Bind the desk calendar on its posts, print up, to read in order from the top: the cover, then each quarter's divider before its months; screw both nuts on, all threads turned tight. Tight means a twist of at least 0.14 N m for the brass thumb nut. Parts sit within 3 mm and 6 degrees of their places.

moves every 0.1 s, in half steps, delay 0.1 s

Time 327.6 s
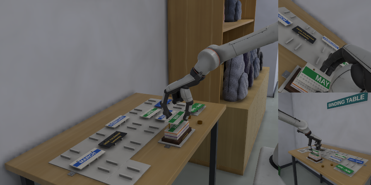C517 R535612514499600499413500549054t521528677i533604678m509604678r486561579l469560572e653514456

R502502500
hold
Rt501507499
hold
R500502500
R500510500
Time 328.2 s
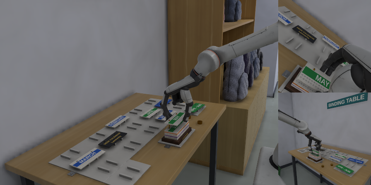C517 R535613514499600500413500549054t521528677i533604678m509603678r486561579l469560572e653514457

R502518500
R502526500
R500526500
R500522500
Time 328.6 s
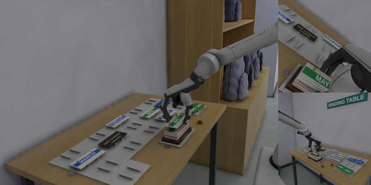C517 R535617514500600499413500549054t521528677i533604678m509603678r486561579l469560572e651514457

R502516500
R502510500
hold
R500500500
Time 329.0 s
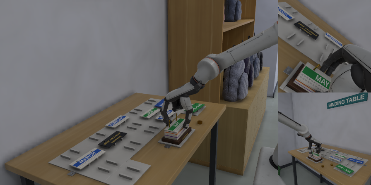C517 R535621514499600499413500549054t521528677i533604678m509603678r486561579l469560572e650514458

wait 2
R502500500t500504500i500498500m500498500
R502502500t500501500i500500501m500500501
R500500502t500499500i500501500m500501500
R500496500t500498500i500502500m500502500
R502486500t500498500i500503499m500502499
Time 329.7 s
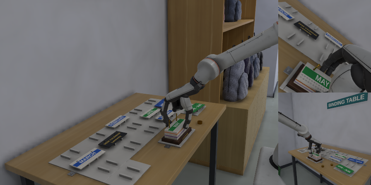C517 R535621514499600499413500549056t521527677i533605679m509605679r486561579l469560572e650514458

R502470500500498500500t500497500i500503500m500503500
R500444502i500503500m500504500r500499502l500499502
R497426507m500503500r500495505l501496504
R487430534r500497509l500498506
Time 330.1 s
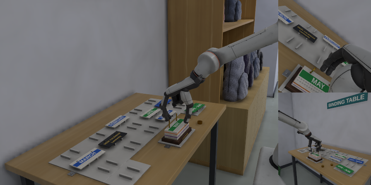C517 R535612514499600500412499548063t521524677i534608678m509608678r486560580l469559573e652514457

R475450566r500499506l501497506
R466474589498502498500r500500504l501499508
R465494599r500500503
R465504599r500500503l501500503
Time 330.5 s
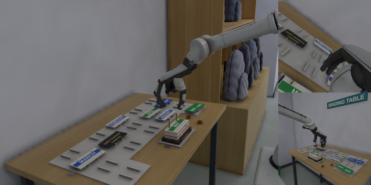C517 R529603529500600499413501549064t521524677i534609678m509609678r486557588l470555582e645513460

R465510599r500500503l500500502
R465514599504502503500r500500503
R465520597r500500503
R463524597
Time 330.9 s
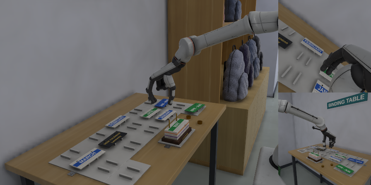C517 R520606550501600498413501549064t521524677i534609678m509609678r486557592l469555585e629514473

R465528597
R468534592504502501500
R469542586
R475548564
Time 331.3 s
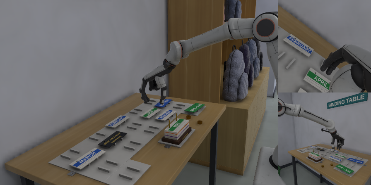C517 R512613571501600499413502550064t521524677i534609678m509609678r486557593l469555585e615519487

R483550544504502503500
R493540523
R498528508
hold
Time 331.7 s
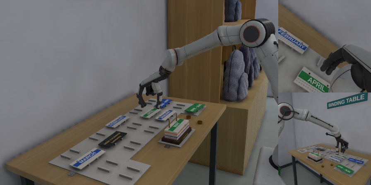C517 R509623579501600499414501550064t521524677i534609678m509609678r486557593l469555585e608525496

R500504498
hold
hold
hold
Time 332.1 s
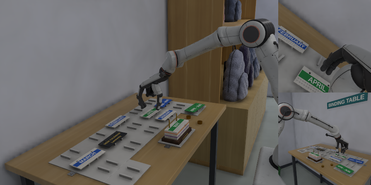C517 R508624579500600500414500551064t521524677i534609678m509609678r486557593l469555585e608525497

hold
R503496496
hold
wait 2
R502508498
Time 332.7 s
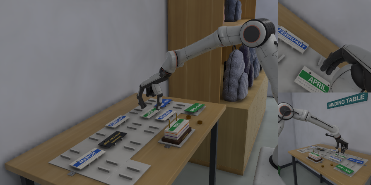C517 R509624579500600500414500551064t521524677i534609678m509609678r486557593l469555585e608525496

R502518498
R502528498
R500530500
R500524498
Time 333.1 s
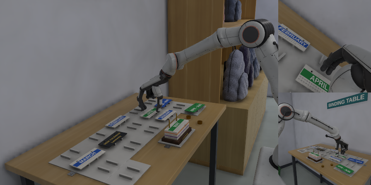C517 R509628579500600500414500550064t521524677i534609678m509609678r486557593l469555585e607526497

R502512498
R502504498
hold
hold
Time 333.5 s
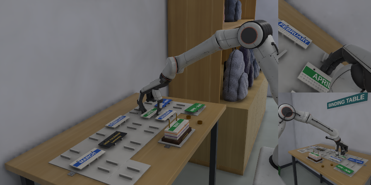C517 R509631579500600500414500551064t521524677i534609678m509609678r486557593l469555585e606526498

hold
Rt500505500i500494500m500495500
hold
Rt500505500i500494500m500495500
Rt501500500i500498500m500495500
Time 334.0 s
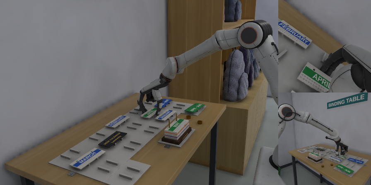C517 R509632579500600500414500551056t521527677i534604678m509605678r486557593l469555585e606526498

Rm500495500
Rt500503499i500497499m500499499
Rt500508499i500496499m500500499r500500498l501501498
Rt500510499i500496499m500499499r500500496l501501496
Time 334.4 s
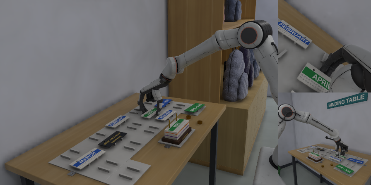C517 R509632579500600500414500551055t521526677i534603678m509603678r486557593l469555585e606526498

R502490500
R500478500i499495499m500497499r500500496l501501496
R503456493r500500496l501501496
R508434479r499500496
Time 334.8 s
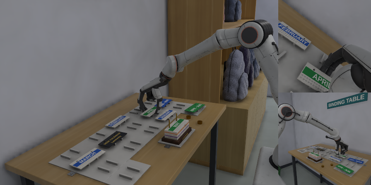C517 R509629579500600500414500551054t521528677i534603678m509603678r486557588l470557580e607526498

R517426456r499501496l500501497
R528440430r500501496l500501497
R534454411
R535460405r500501496l500501497
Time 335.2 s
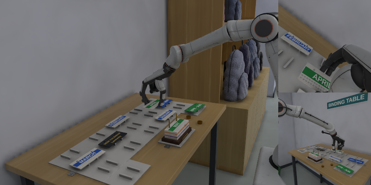C517 R513615568500600501414499551054t521528677i533603678m509603677r486558583l470558576e614520488

R537462403
R537464403
R537472401r499502499l500501498
R540484398
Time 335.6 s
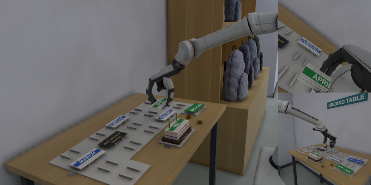C517 R521607547499600501414499551054t521528677i533603678m509603677r486558580l469559573e628514473

R540498398
R538510399498498498500r500502499
R537516405
R532514421496498497500
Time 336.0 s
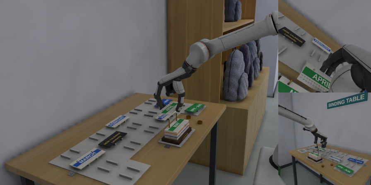C517 R530607526499600502414498550054t521528677i534603678m509603677r486561579l469560572e644513461

R524512441
R514508460
R508504477
R503500493498500498500
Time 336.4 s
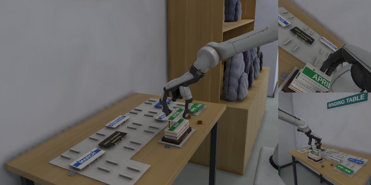C517 R535609514500600501413499550054t521528677i534603678m509603677r486561579l469560572e654514456

hold
hold
hold
hold
hold
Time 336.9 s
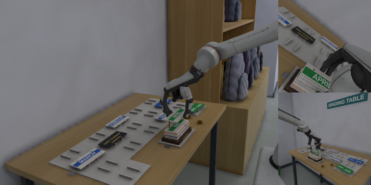C517 R535609514501600501413500550054t521528677i533603678m509603677r486561579l469560572e654514456

R500500502
hold
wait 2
R502500500
R500502500498500502500
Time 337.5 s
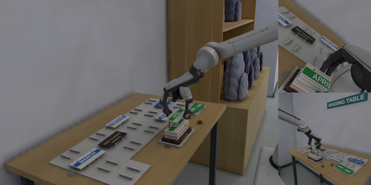C517 R535609514501600501413501550054t521528677i533603678m509603677r486561579l469560572e654514456

R500506500
R502508502
R502510500
R500510500
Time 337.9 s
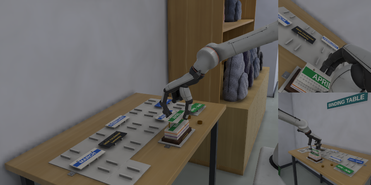C517 R535611514500600499413501550054t521528677i533603678m509603677r486561579l469560572e653514457

R500510500
R502508500
R502508500
R500510502
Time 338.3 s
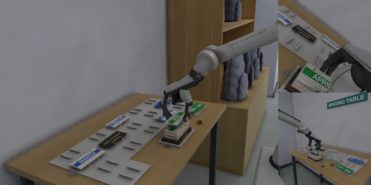C517 R535613514501600499413501550054t521528677i533603678m509603677r486561579l469560572e652514457

R500510500
R502510500
R502510500
R502510500
